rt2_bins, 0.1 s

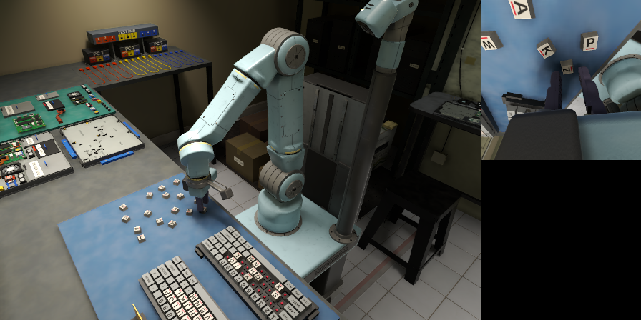R 333 -50 890, -1 0 -100, -84 -54 1, 24. Camera 672 555 1508, -52 -65 -56, -78 62 1

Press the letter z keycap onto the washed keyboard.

0 128 128 126 128 128 128 170
